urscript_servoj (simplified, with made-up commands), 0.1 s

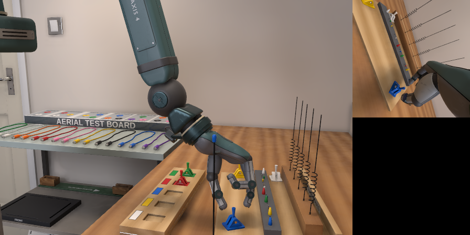R joints 87 74 89 -29 -35, 81 -609 61, -33 -22 -92, 50 -87 3, 18, tips 15 24 125, 15 70 125, 6 44 74. Torso joints 865. Base. Camera -522 -756 342, 90 40 -19, 40 -92 -1
servoj([1.5255, 1.2977, 1.5620, -0.4975, -0.6072])
rq_move(207)
set_thumb([0.015, 0.024, 0.125])
set_index([0.015, 0.070, 0.125])
set_middle([0.006, 0.044, 0.074])
set_torso([0.865])
set_base([0.000, 0.000, 0.0000])

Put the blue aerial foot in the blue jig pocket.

servoj([1.5239, 1.3112, 1.5519, -0.5008, -0.6050])
rq_move(208)
set_middle([0.006, 0.044, 0.073])
set_base([0.000, 0.000, -0.0001])
